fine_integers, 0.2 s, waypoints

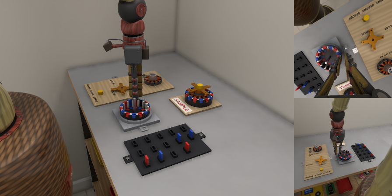R 408 244 59, 0 0 -100, 18 98 0, 14. Camera 335 -479 471, 13 85 -51, 99 -16 -1
40794,24381,5946,2775,31265,-28,1378

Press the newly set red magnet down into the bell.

40684,24377,5297,2768,31291,10,1400
